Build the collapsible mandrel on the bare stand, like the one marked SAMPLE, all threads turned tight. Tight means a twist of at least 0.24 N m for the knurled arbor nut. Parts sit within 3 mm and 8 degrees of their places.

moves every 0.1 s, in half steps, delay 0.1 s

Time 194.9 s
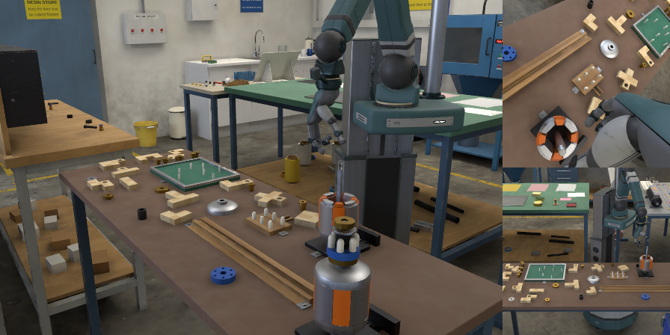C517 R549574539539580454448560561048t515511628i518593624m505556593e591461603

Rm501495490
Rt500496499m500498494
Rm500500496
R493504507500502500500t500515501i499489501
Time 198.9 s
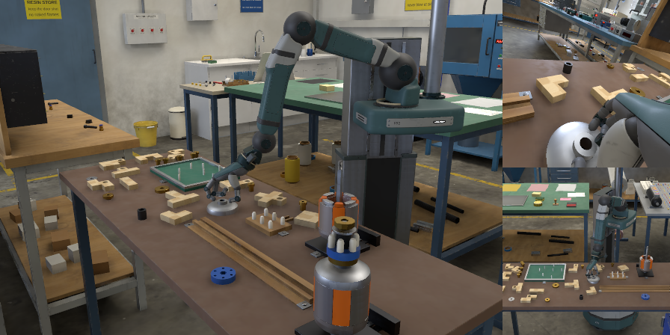C517 R473637601488593464405500532027t516517606i516576607m506544574e535505618

R500504500
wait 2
Rt501505500i501495500
hold
Ri501495500
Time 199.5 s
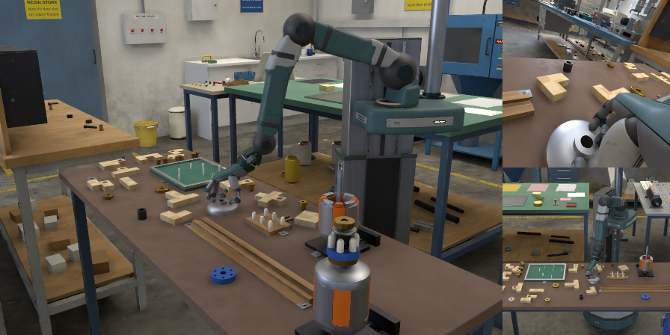C517 R473638601488593464405500532026t516518606i516575607m506544574e535506618

Rt500502500i500495500
Ri500495500
Rt500498500i500495500
Rt500496500i501495500
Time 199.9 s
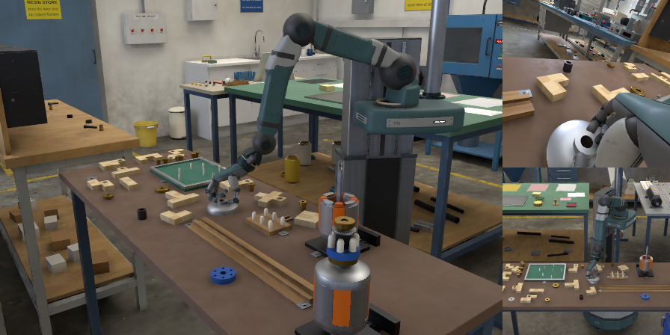C517 R473638601488593464405500532018t517523606i517568608m506544574e535506618

Rt500501500i500499500
Rt500505499i500497498m500500498
Rt501510498i501494497m500500497
Rt501512497i502491496m500500497
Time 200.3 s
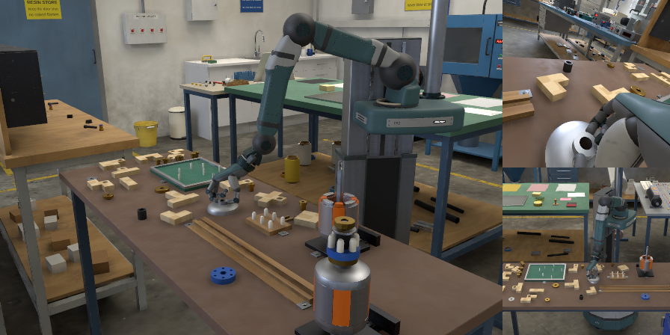C517 R473638601488593464405500532017t517523606i517565607m506544574e535506618

Rm500500497
Rt501511496i502490496m500500497
Rm500500497
Rm500500497
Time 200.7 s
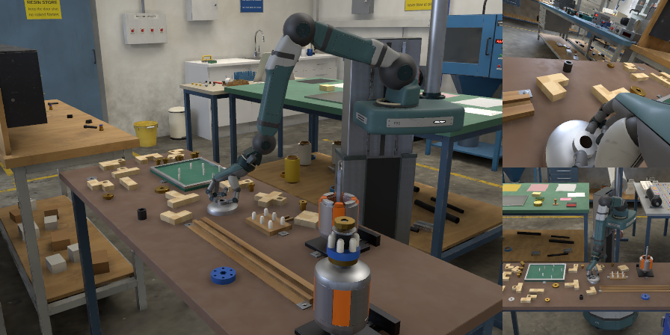C517 R474638601488593464405500532014t517525607i518566608m506544569e535506618

Ri501489495m500500497
hold
R500496500m500500497
R500488500
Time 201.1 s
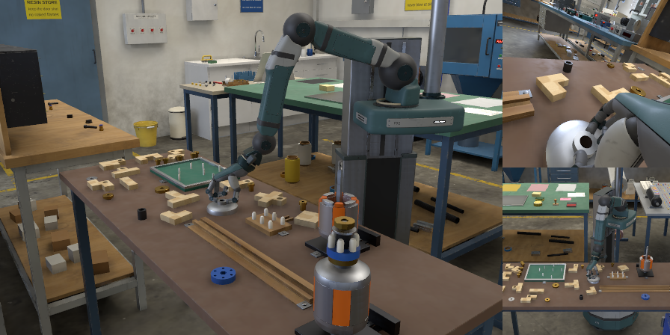C517 R473638601488593464405500532014t517526607i518566608m506544566e535506618

R501472498
R505452496500498500500i502488495m500501498
R517432487500496500500
R533418472500492500500
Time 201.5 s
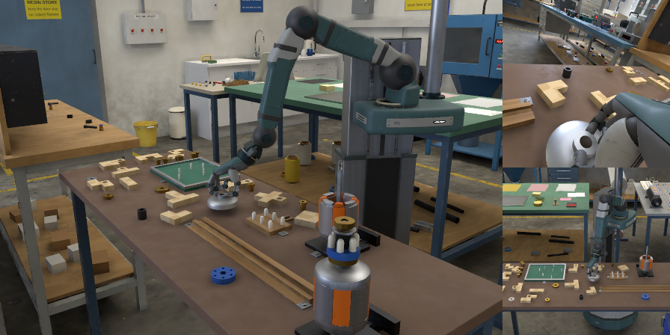C517 R474630601488593464405500531014t517526607i517566608m506544563e537502618

R546416459500490500500
R555420451500488500500
R561426445500486500500
R566432442500484500500
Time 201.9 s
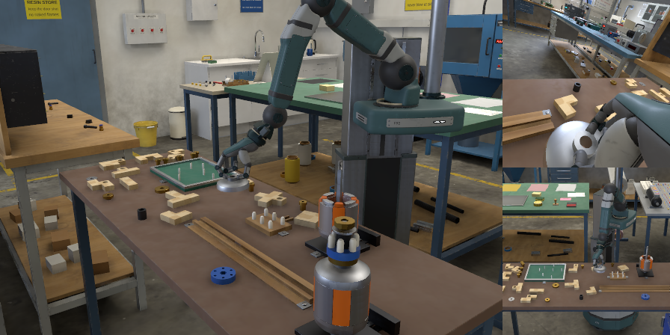C517 R484613592491593464403499524014t517526607i517566608m506545563e548486615

R569438438500484500500
R570440437500482497500
R571442435500482497500
R572444434500480500500
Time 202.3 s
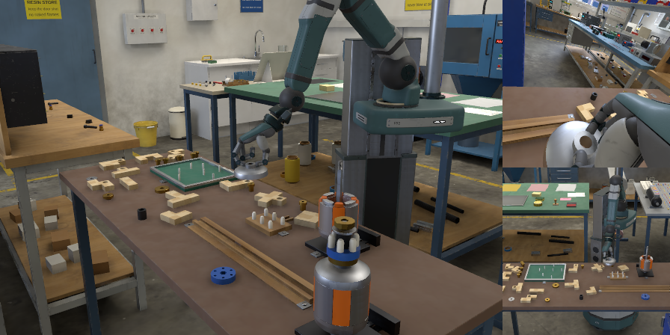C517 R499600580496593463401500512014t517526607i517566608m506545563e561473612

R572446434500478500500
R573446432498478499500
R574448430498478499500
R576450431498476499500
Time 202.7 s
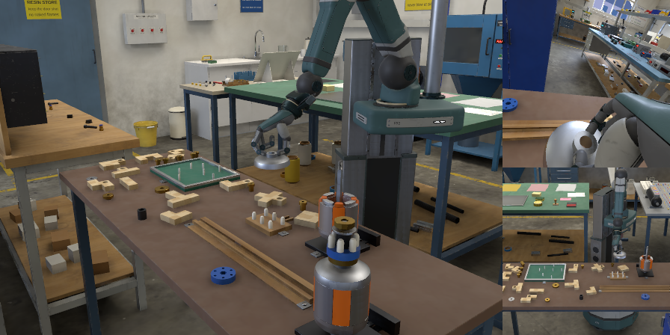C517 R514589567501593463400500496014t517526607i517566608m506545563e576464610

R577452430500476497500
R577452430498476499500
R577454430500474500500
R578454428500474500500
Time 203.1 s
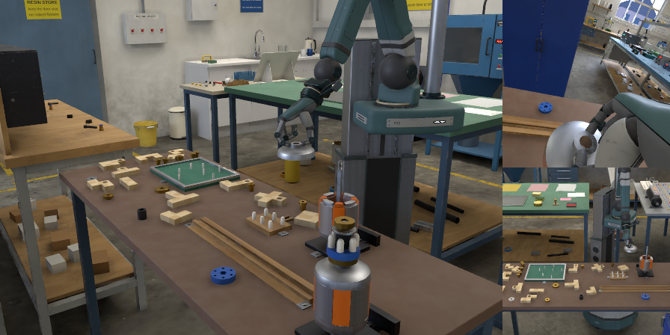C517 R530579553507593463402500479014t517526607i517566608m506545563e590459612

R580458427498474499500
R581464428498474499500
R574478435500476497500
R560494444501480498500
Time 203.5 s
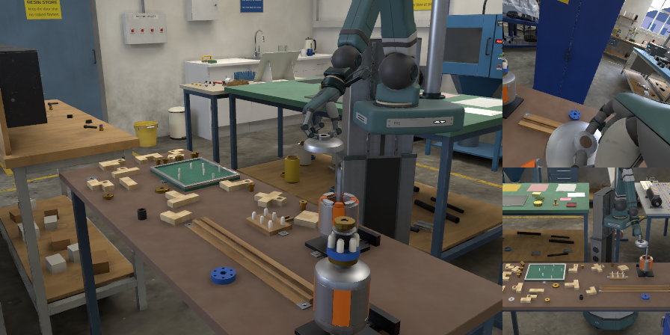C517 R546571539514593466408500461014t517526607i517566608m506545563e600456614

R541508460498486499500
R523516477
R513518489498496499500
R505514496500498500500
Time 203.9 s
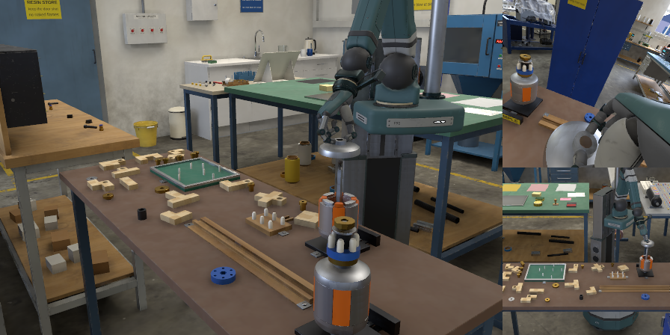C517 R553573533517593467411500454014t517526607i517566608m506545563e600457611

R501508498
hold
hold
hold
R500510503497502500500t499510496i502488494
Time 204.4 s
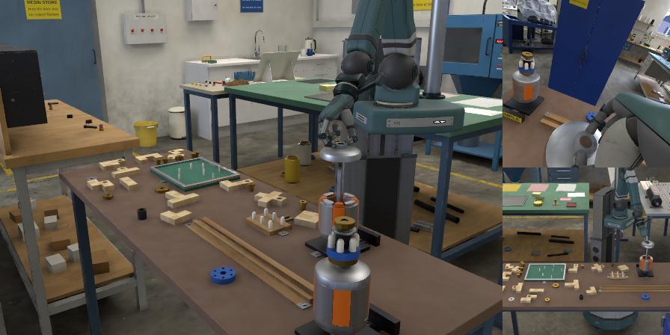C517 R553575532518593467412500453014t517526607i517566608m506545563e599457609

R502522504494502501500
R500528503
R500530500
R500528500
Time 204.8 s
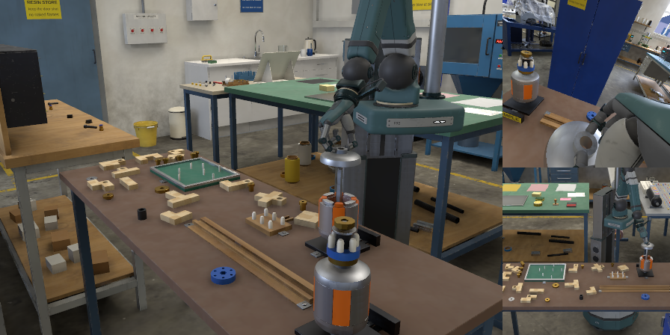C517 R553579533517592465411499454014t516526607i517566608m506545563e597458606

R499526502
R499528502
R499530502
R500528500
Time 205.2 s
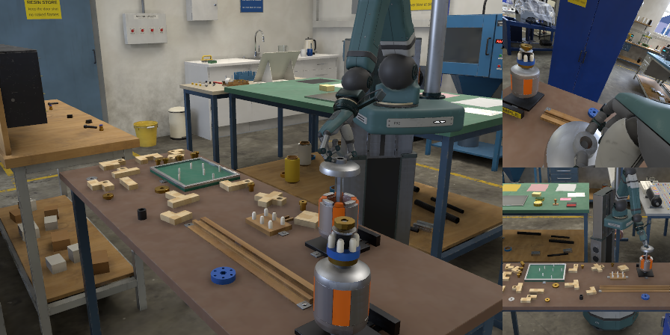C517 R553585533517592465411499454014t516526607i517566608m506545563e593461601

R502528501
R500534503
R499544502
R499544502
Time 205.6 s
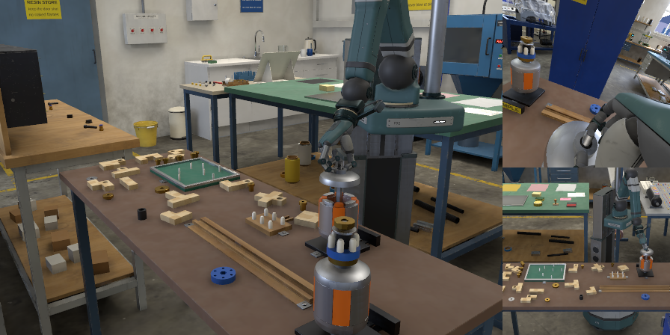C517 R553592533517592464411498454014t516526607i517566608m506545563e589465595

R499538502
R499526502
R502520501
R502514501
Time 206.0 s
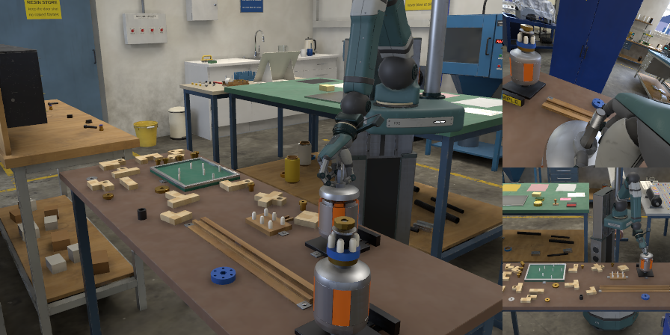C517 R553600533517592465411499454014t516526607i517566608m506545563e584470589

R499512502
R499510502
R499508502
R500504500
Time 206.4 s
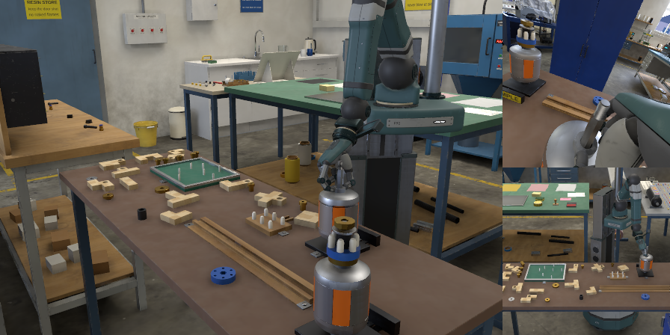C517 R553604533517592465411498454014t516526607i517566608m506545563e582472586

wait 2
R500502500t501507497i502491496
Rt500502499i500497499
Rt500499500i500501500
Rt499496500i499503500
Rt499494501i499505500
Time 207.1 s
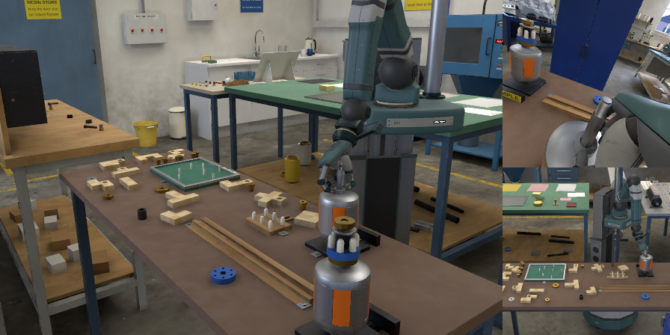C517 R553605533517592465411499454015t516526607i517567608m506545563e582473586

R499500502t499490500i499511499m500499505
Rt499491500i499508499m500498507
Rt499492499m500499509
R500498500t500495499m500500506
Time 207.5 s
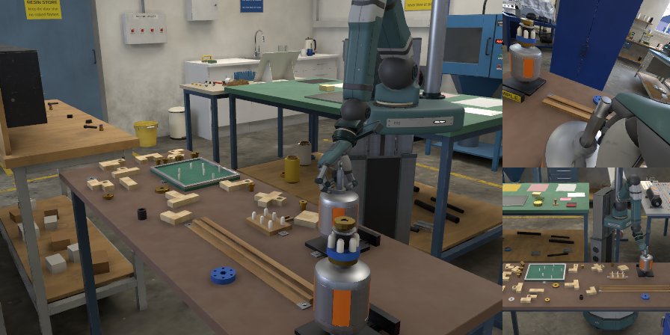C517 R553605533517592465411499454028t515517607i516576608m506543567e582473586

R500488500t500497499i500499500m500501504
R500472500t500500499
R502450501t501503499
R502430501t501503499m500500501
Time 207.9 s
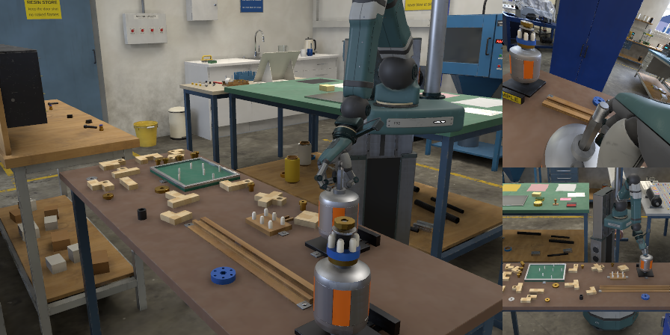C517 R553602533517592465411499454031t515514607i516576608m506544573e583471588

R500416500
R500412500t500501500
R500422500
R500436500
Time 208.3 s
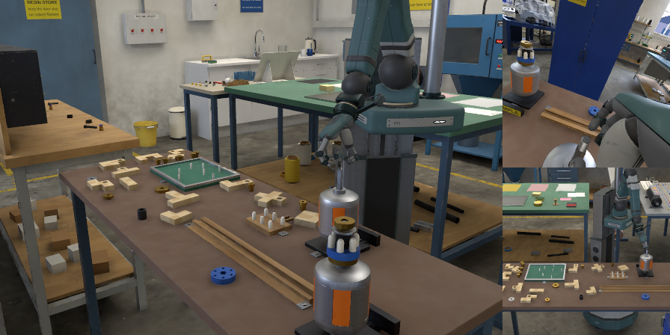C517 R553585533516592464411498454028t516517607i516576608m506544574e593461601

R500454497
R500468497
R501482498
R500494500
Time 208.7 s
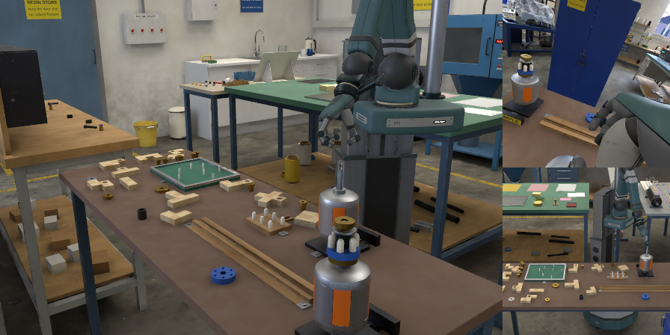C517 R553574533517592465411498454027t516517607i516576608m506544574e599457610

hold
hold
hold
Rt501499503i499503505
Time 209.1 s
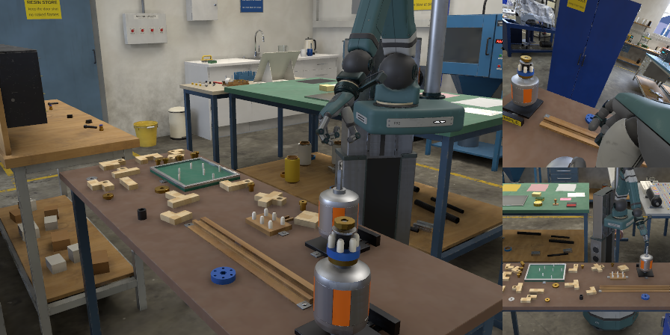C517 R553574533517592465411499454027t516517607i516576608m506544574e600457611

Rt502491512i498512514
Rt501481517i499523516
Rt497475512i501524509
Rt499481504
Rt500489500i501506500
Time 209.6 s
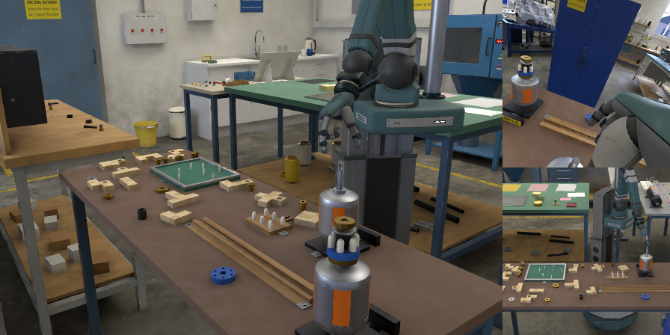C517 R553574533517592465411499454057t517499624i515599624m506544574e600457611

Rt500495499i500502500
hold
hold
R485506514500506500500t500508502i500494502
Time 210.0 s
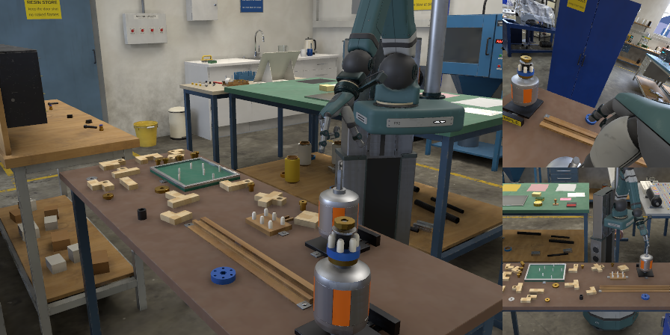C517 R553574533517592465411499454072t515487623i515606624m506544574e600457611

R467512528500512500500t500514502i500489502
R447518546500518500500t500514501i500489501
R431524559500524500500i500489500
R421528569500526500500i500490499
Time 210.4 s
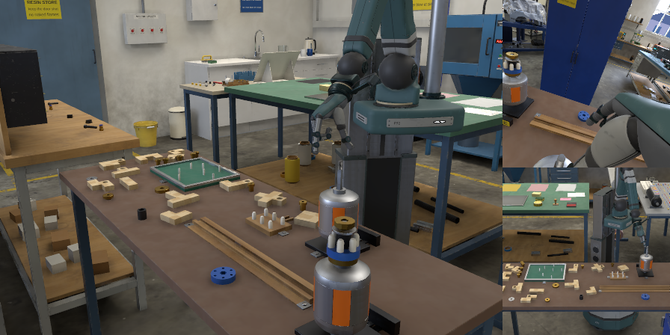C517 R547576538514592463408499461056t515498624i516595626m506544574e597457611

R417528571502526501500i500496500
R416528573502526501500t499502498i499496500
R415526574502526501500t500498500i500496500
R415528577502526501500t500505501i500489500m500500498
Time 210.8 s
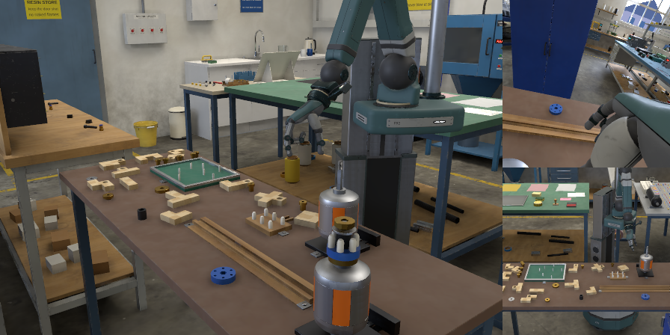C517 R531582552507592461402499479046t515504624i515587625m506544574e589459610

R415528574502524501500t500503500i500498500m500499500
R415528574503524500500t500511500i500493500m500500498
R415528574503522500500t500501499i500506500m500500501
R415528577502522501500i500505500
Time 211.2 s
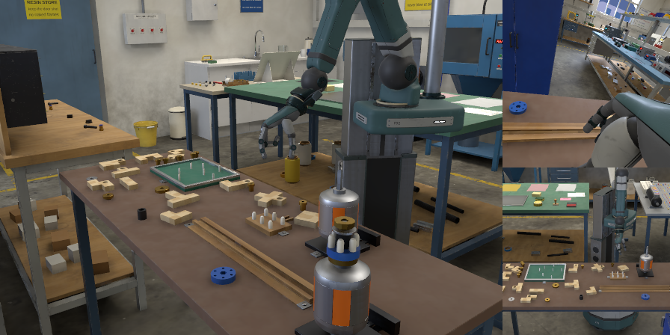C517 R513587567500592462400499498038t515509625i515580625m506543573e579463611

R415526577502522501500
R417526576503520500500
R417528576503518500500
R417528576502518501500
